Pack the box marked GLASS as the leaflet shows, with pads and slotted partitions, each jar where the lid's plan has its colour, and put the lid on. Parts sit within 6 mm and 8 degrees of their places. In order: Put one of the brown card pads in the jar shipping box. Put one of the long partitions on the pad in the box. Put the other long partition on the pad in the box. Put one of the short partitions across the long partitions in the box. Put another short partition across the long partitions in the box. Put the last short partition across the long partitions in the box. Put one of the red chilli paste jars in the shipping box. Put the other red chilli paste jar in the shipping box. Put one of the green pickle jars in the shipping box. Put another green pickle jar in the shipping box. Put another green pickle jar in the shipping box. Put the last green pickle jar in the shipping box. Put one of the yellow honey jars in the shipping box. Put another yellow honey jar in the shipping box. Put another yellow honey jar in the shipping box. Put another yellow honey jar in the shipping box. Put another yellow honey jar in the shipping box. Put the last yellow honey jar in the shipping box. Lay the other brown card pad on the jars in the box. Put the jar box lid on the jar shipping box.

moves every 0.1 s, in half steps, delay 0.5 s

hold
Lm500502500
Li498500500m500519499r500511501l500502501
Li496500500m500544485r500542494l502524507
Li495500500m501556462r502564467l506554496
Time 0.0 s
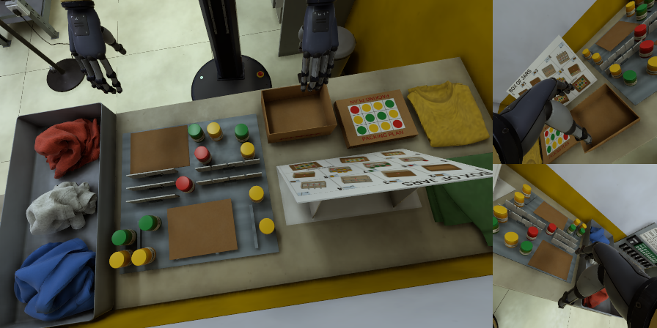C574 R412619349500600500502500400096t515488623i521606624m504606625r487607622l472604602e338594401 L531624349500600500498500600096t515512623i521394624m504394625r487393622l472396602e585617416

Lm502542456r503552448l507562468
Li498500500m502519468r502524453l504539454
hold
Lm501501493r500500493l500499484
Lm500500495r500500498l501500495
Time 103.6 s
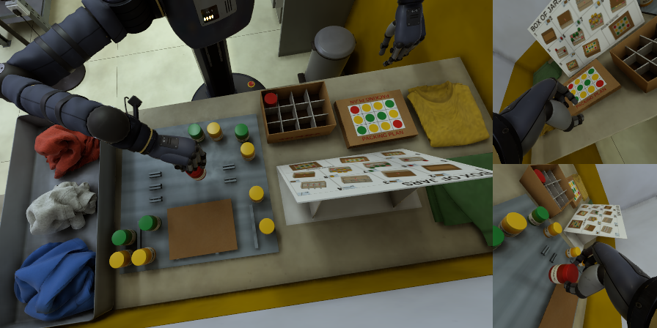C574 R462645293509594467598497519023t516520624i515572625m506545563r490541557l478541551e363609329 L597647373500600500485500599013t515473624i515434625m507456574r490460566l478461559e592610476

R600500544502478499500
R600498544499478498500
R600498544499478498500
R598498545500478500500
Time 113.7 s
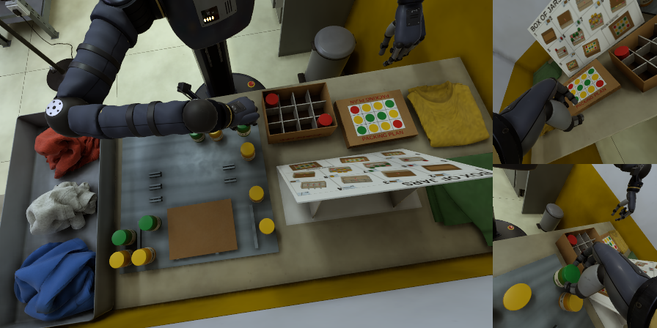C574 R494649330503600502573496568024t515519624i515571625m506544564r490541557l479541552e397612311 L597647373500600500485500599013t515473624i515434625m507456574r490460566l478461559e592611476

R580502536500490500500e592496508
R571502531499490498500e580498512
R547510521e549502510
R523518511500498497500
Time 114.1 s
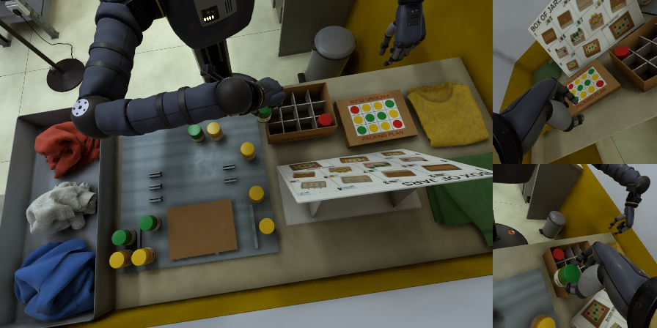C574 R510644336502600503566497575024t515519624i515571625m506545562r490542556l478542551e418608309 L597647373500600500485500599013t515473624i515434625m507456574r490460566l478461559e592609476

R507512503
hold
hold
hold
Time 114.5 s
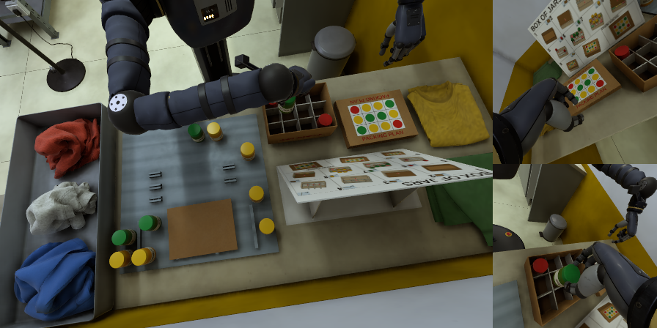C574 R526647343502600502561497579024t515519624i515571625m506545562r490543556l478541551e435608311 L597647373500600500485500599013t515473624i515434625m507456574r490460566l478461559e592610476

R500500500
hold
hold
hold
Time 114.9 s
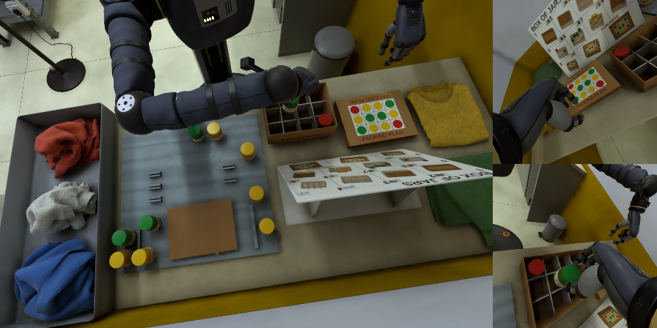C574 R526648343502600503561496579024t515519624i515571625m506545562r490543556l478541551e435609311 L597647373500600500485500599013t515473624i515434625m507456574r490460566l478461559e592611476

R502516499498500501500
R505534497
R503550498
R500556500500502500500
R498552501
R500542500500500500500e498514501
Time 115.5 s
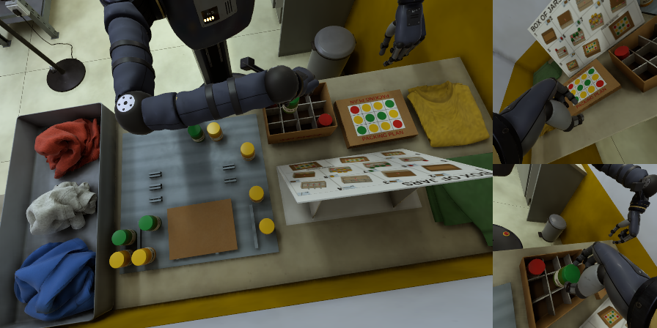C574 R526648343502600503561496579024t515519624i515571625m506545562r490543556l478541551e436610311 L597647373500600500485500599013t515473624i515434625m507456574r490460566l478461559e592611476

R500536500t500514497e501512502
R500528500
R498516501
R500502500
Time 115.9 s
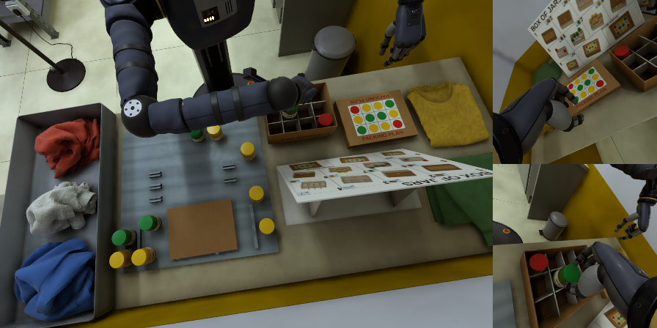C574 R527659343502600502562497579024t515519624i515571625m506545562r490543556l478541551e436616312 L597647373500600500485500599013t515473624i515434625m507456574r490460566l478461559e592611476

hold
hold
hold
R500502500t500507499i501493499
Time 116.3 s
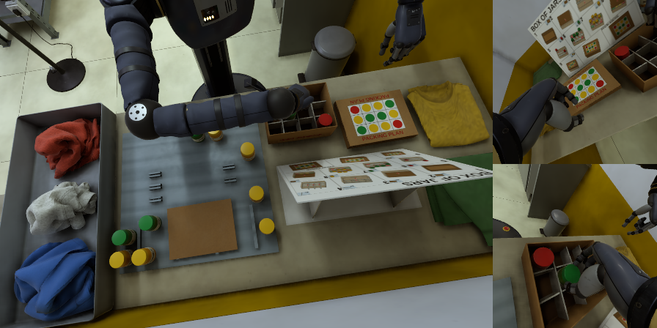C574 R527667343502600502561497579024t515519624i515571625m506545562r490543556l478541551e436619312 L597647373500600500485500599013t515473624i515434625m507456574r490460566l478461559e592610476

R500504500t500500501i500499500
Rt500499500i500502500
R498498501t500498500i500503500
R498480501t500497499i500504500
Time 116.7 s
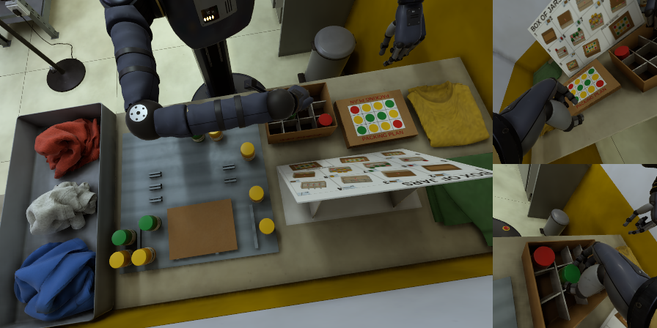C574 R527667343502600502561497579024t515519624i515571625m506545562r490543556l478541551e436619312 L597647373500600500485500599013t515473624i515434625m507456574r490460566l478461559e592610476

R494460499t500493500i500508500m500499503r500499502l500499501
R471456494500504500500t501490500i500512500m500499507r500497503l501497503
R443464489500508500500t501492500m500499509r500499505l501498505
R417480483500510500500r500499503e415482487
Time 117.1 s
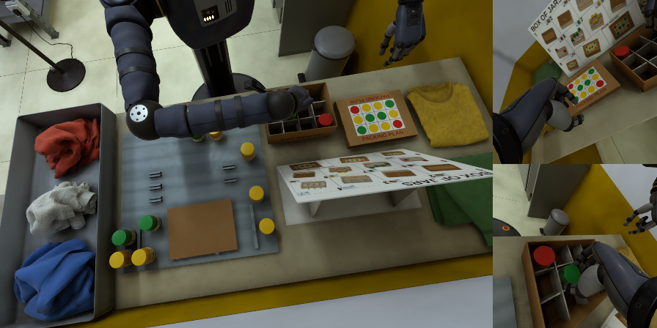C574 R527667343502600502561497579027t514517625i515573625m506545562r490543556l478541551e436619312 L597647373500600500485500599013t515473624i515434625m507456574r490460566l478461559e592610476

R402496479500510500500t500499500i500502500m500500505r500501505e394490492
R394502479501508502500r500499505l500501503e387500500
R396504481501508502500m500500502r500499505e385502508
R396506481501508502500l500500503e391502516
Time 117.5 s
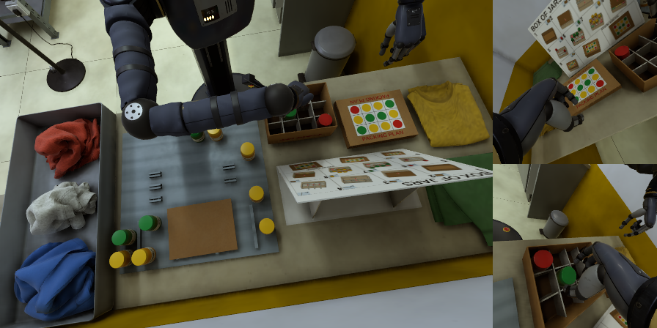C574 R523660342502600502563497578039t515509624i515583625m506543567r490541558l478539553e429616310 L597647373500600500485500599013t515473624i515434625m507456574r490460566l478461559e592610476

R394502479501510502500e388500526
R394502479501510502500e390500534
R394504479500508500500e394500544
R394506479500508500500e397494551
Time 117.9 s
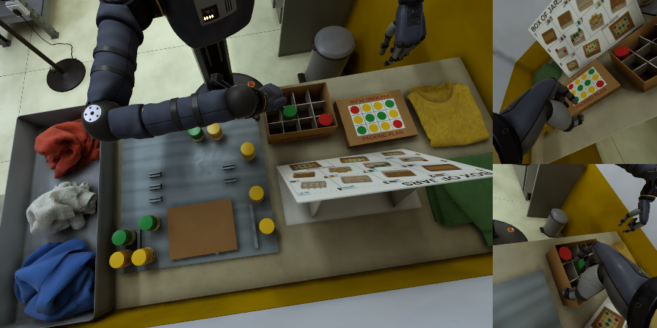C574 R502658338502600502568497573043t515507624i515586625m506543573r490541564l478540557e405614310 L597647373500600500485500599013t515473624i515434625m507456574r490460566l478461559e592610476

R397504480501508502500
R406502481500508503500
R414502483500508503500
R435502488501506502500
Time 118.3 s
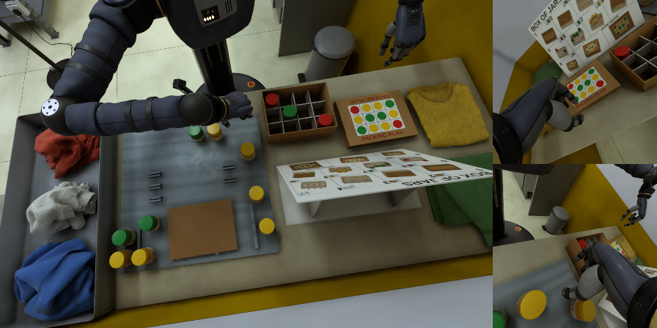C574 R476659333503600502574497567043t515507624i515586625m506543574r490540566l478539559e380615318 L597647373500600500485500599013t515473624i515434625m507456574r490460566l478461559e592610476

R457502491
R479502495
R493500497
R499500498500502500500
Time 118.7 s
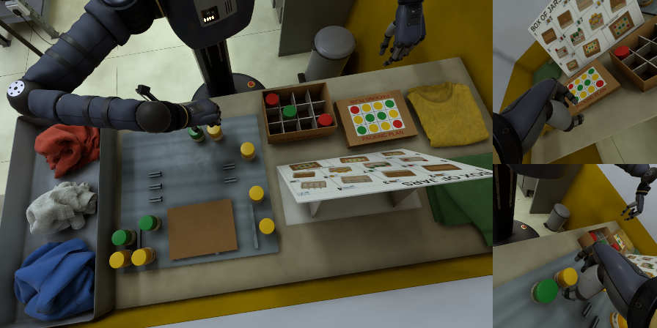C574 R457660330502600501578497563043t515507624i515586625m506543574r490540566l478539559e361613331 L597647373500600500485500599013t515473624i515434625m507456574r490460566l478461559e592610476

hold
hold
hold
R501514502t500504500i500495500
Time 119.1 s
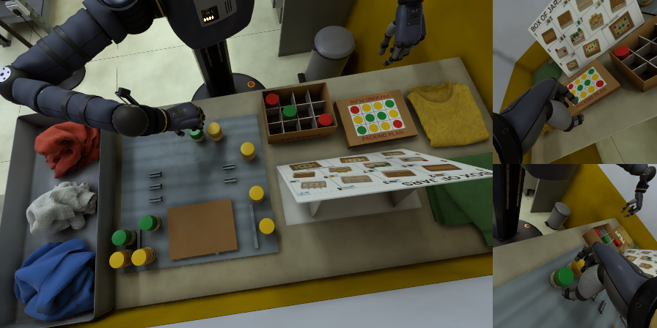C574 R449660328502600502579497561043t515507624i515586625m506543574r490540566l478539559e357613335 L597647373500600500485500599013t515473624i515434625m507456574r490460566l478461559e592610476

R501528502t500511500i500488500
R500532500t500511500i500488500
R500528500t500510500i500488500
R500516500t500509500i500495500
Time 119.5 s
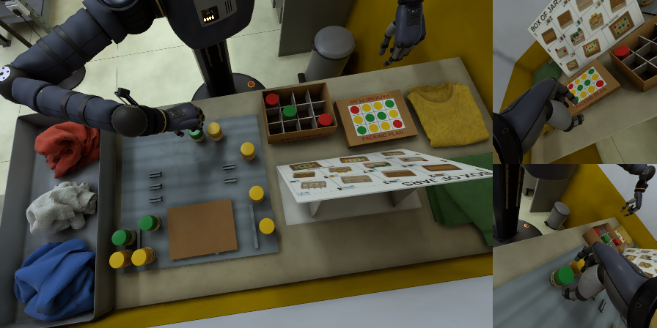C574 R449660328502600502579497561043t515507624i515586625m506543574r490540566l478539559e356613335 L597647373500600500485500599013t515473624i515434625m507456574r490460566l478461559e592610476

Ri500495500
Rt501501499i501495499r500500499
Rt501506499i501489498m500500497r500500497l501500498
Rt501511498i502485497
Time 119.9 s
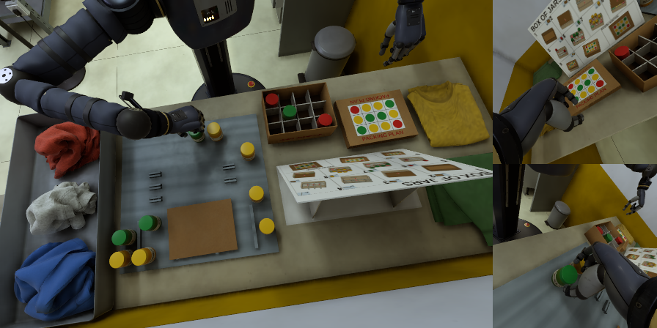C574 R449666328502600502579497561028t515516624i515575625m506543574r490540566l478539559e357614335 L597647373500600500485500599013t515473624i515434625m507456574r490460566l478461559e592610476

Rt501512498i502487497m500500497r500500497l501501497
Rt501515497i502485497m500500497r500500497
Rm500500497r500500497l500500498
R500496500500498500500t501515497m500500497r500500497l500500498
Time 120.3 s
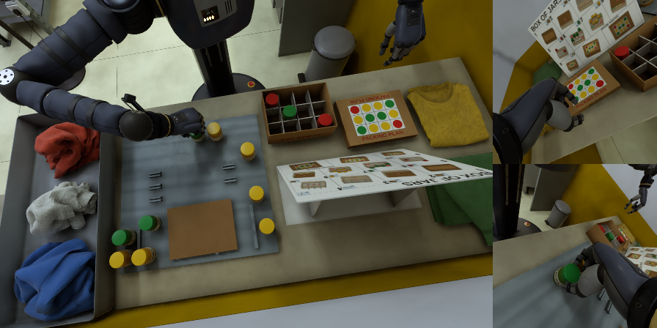C574 R449667328502600502579497561025t515518624i515572625m506543574r490540566l478539559e356614335 L597647373500600500485500599013t515473624i515434625m507456574r490460566l478461559e592610476

R500478500m500500497r500500497l500500498
R503456500500498500500
R512432504500496500500m500500497r500501497l500501498
R526418506500492500500e525478473
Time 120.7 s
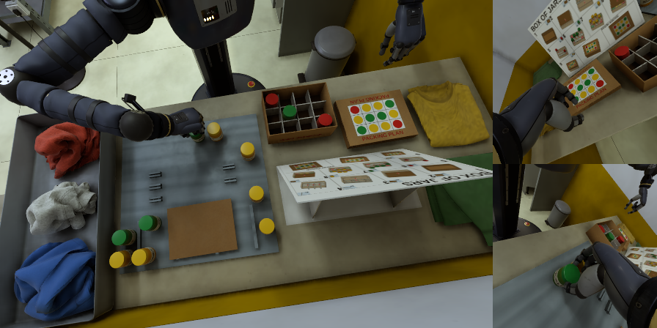C574 R449667328502600502579497561023t515519624i515571625m506543569r490540562l479540556e357614335 L597647373500600500485500599013t515473624i515434625m507456574r490460566l478461559e592610476

R550424508500492500500e548480456
R575440513500492500500m500501498r499501499l500501498e569486441
R593464517501492502500e587494436
R602484519500492500500e599492439
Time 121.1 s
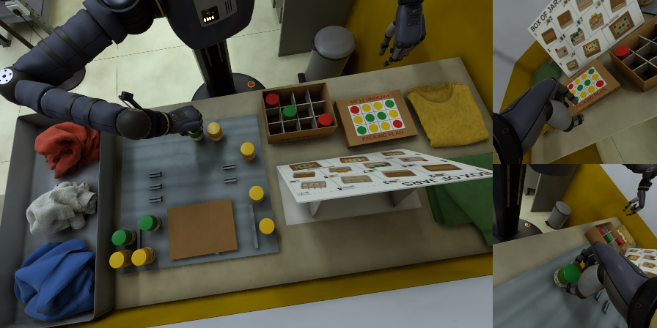C574 R450658328502600502578497563023t515519624i515571625m506543566r490540558l479540553e358613334 L596647373500600500485500599013t515473624i515434625m507456574r490460566l478461559e592610476

R603496520500492500500m500501499r500502499e598492448
R603498520499494498500
R603500520499494498500
R604500519499494498500
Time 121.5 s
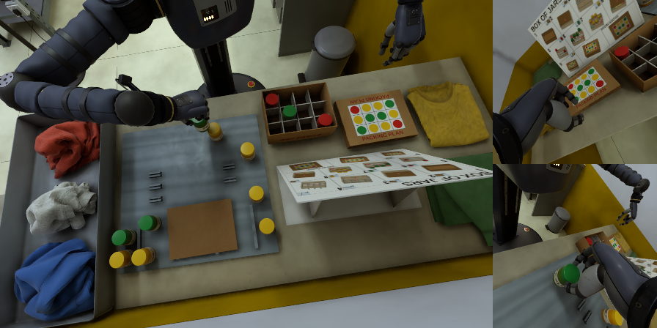C574 R465645331502600502574497567024t515519624i515571625m506544563r490541557l478542551e372610322 L597647373500600500485500599013t515473624i515434625m507456574r490460566l478461559e592610476

R604500519500494500500e608496480
R603500520500494500500e607494488
R603500520500494497500e605494496
R604500519500494497500e608494504
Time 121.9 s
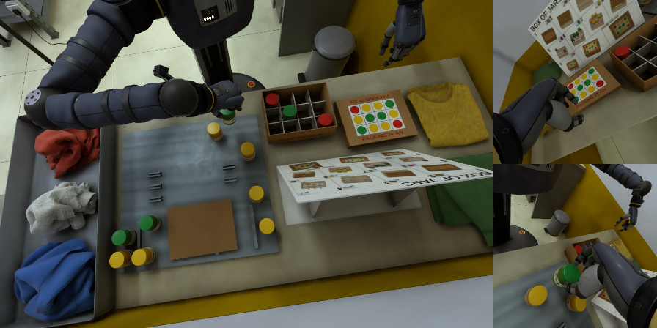C574 R485645335501600502571498571024t515519624i515571625m506545562r490543556l478542551e394608312 L597647373500600500485500599013t515473624i515434625m507456574r490460566l478461559e592610476

R603498517499494498500e607496512 Le498502501
R602500519499494498500e604500519
R593500517499494498500e593500524
R584500514499494498500e586498527
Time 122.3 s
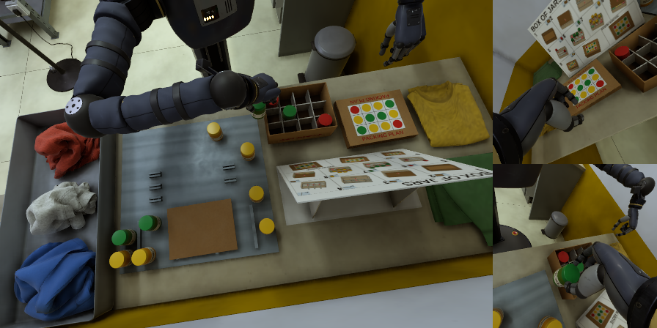C574 R510645339501600503566498575024t515519624i515571625m506545562r490543556l478542551e418607309 L597647373500600500485500599013t515473624i515434625m507456574r490460566l478461559e592610476

R556510509e557506521
R528518505e527510510
R509516499e507506503
hold
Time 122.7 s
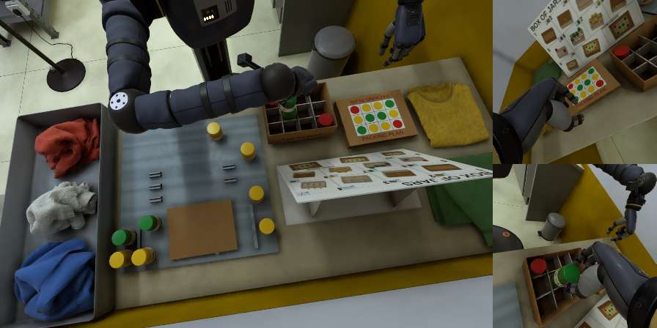C574 R532645343501600503563498578024t515519624i515571626m506545562r490543556l478542551e442607313 L597647373500600500485500599013t515473624i515434625m507456574r490460566l478461559e592610476

hold
R498500501
hold
hold
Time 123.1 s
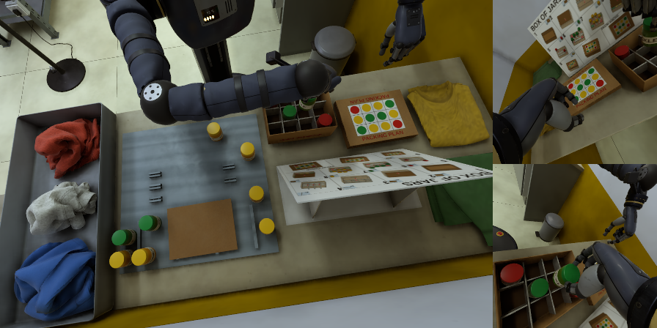C574 R541648345501600502562498579024t515519624i515571626m506545562r490543556l478542551e450608316 L597647373500600500485500599013t515473624i515434625m507456574r490460566l478461559e592609476

hold
R500516500500498497500
R500534500
R500550500
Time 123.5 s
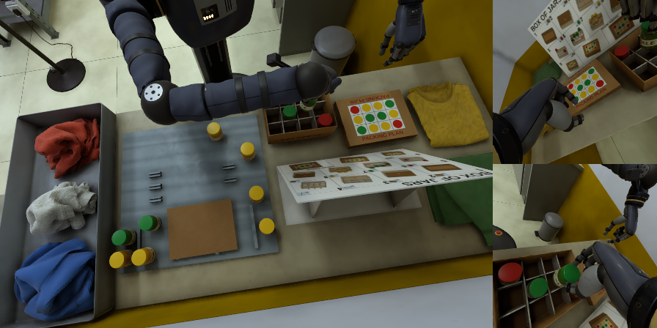C574 R541648345501600502562498579024t515519624i515571626m506545562r490543556l478542551e450608316 L597647373500600500485500599013t515473624i515434625m507456574r490460566l478461559e592609476

R499556498
R498552501
R498542501
R500532500e500510500
R500526500
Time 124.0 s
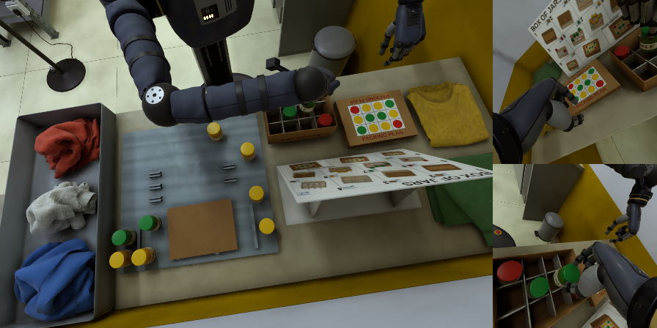C574 R541655345502600502561497579024t515519624i515571626m506545562r490543556l478542551e449612316 L597647373500600500485500599013t515473624i515434625m507456574r490460566l478461559e592609476

R500512500
hold
Rt502514497
hold
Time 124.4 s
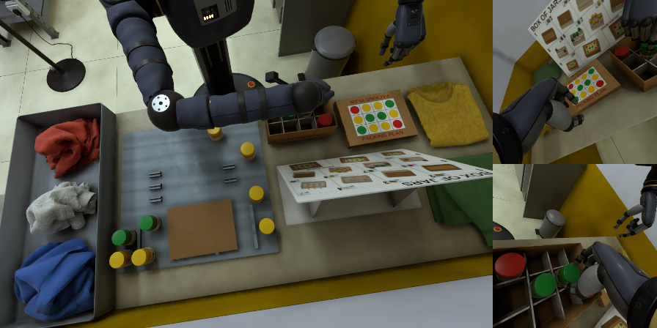C574 R541665345502600502561497579024t515519624i515571626m506545562r490543556l478542551e449618316 L597647373500600500485500599013t515473624i515434625m507456574r490460566l478461559e592610476

R500500500
hold
hold
hold
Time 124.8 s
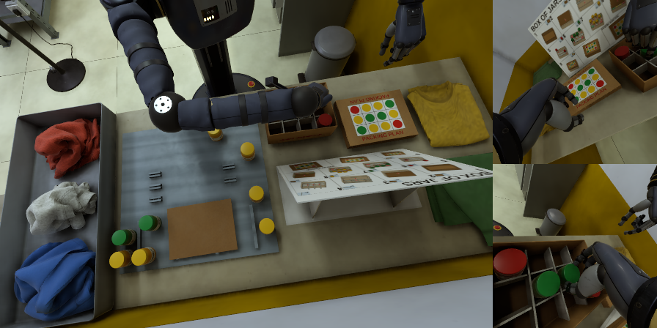C574 R541667345502600502561497579024t515519624i515571626m506545562r490543556l478542551e449618316 L597647373500600500485500599013t515473624i515434625m507456574r490460566l478461559e592610476

R498502501t501507499i501492498
R500504500t499500500i500499500
Rt500499500i500502500
R500498500t500498500i500503500
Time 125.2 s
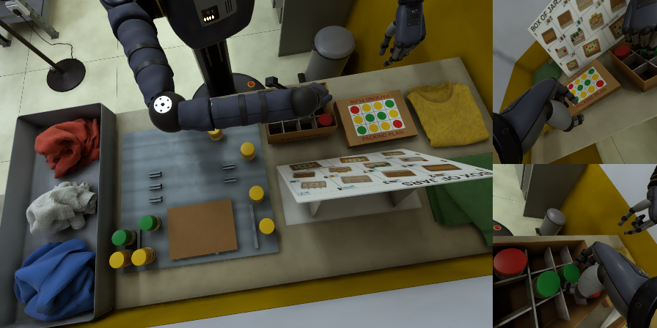C574 R541667345502600502561497579024t516519624i515571625m506545562r490543556l478542551e449618316 L597647373500600500485500599013t515473624i515434625m507456574r490460566l478461559e592610476

R500480500t500497500i500504500
R495458496500504500500t500492500i500509500m500499503r500499502l500499501
R476452483497514500500t500489500i500513500m500499506r500497503l501497503
R452462468494524499500t500492500r500499505l500499504
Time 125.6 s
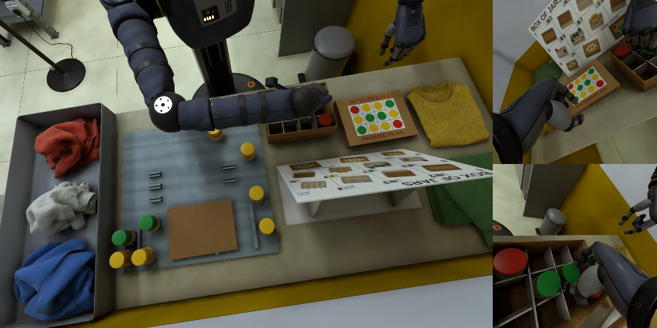C574 R541667345502600502561497579027t516517624i515572626m506545562r490543556l478542551e449619316 L597647373500600500485500599013t515473624i515434625m507456574r490460566l478461559e592610476

R431480451493530500500m500500506r500499503l500499503e409468472
R417496441493530500500m500500506r500501505l501499506e398474474
R412502438492530499500r500499505e391486482
R412502438492530499500m500500503r500499505e393488491
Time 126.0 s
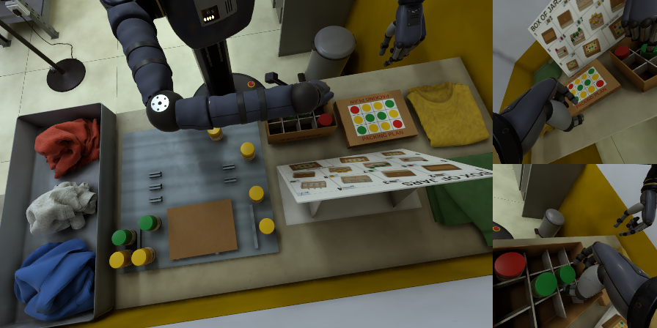C574 R537659342503600501566498575040t516508624i515583626m506544566r490541558l478540553e446615315 L597647373500600500485500599013t515473624i515434625m507456574r490460566l478461559e592610476

R413500437494530499500t499501500e396488498
R413502437494530499500e399488506
R413502437493530500500m500500501
R413502437493532500500
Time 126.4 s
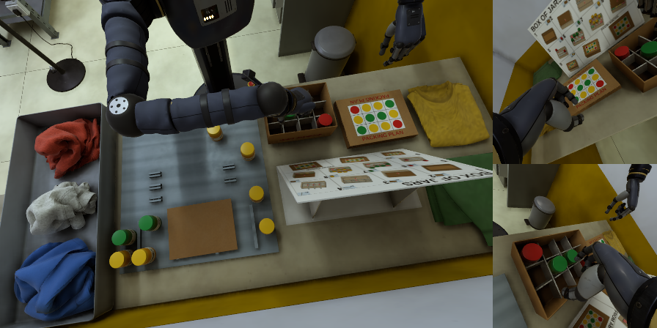C574 R520658329503600494582501557044t516506624i515587625m506544573r490541564l479539559e424610309 L597647373500600500485500599013t515473624i515434625m507456574r490460566l478461559e592610476

R413502437493532500500
R413504437493530500500
R413502437493530500500e417498532
R413502437493530500500e422492536
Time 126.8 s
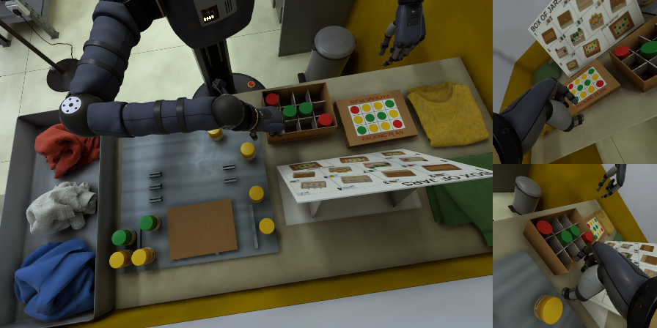C574 R503658317502599489592502540044t515507624i515587625m506544574r490540566l479539559e402608311 L597647373500600500485500599013t515473624i515434625m507456574r490460566l478461559e592610476

R413502437490530500500
R413504437491530501500
R413502437493532500500
R413502437493532500500
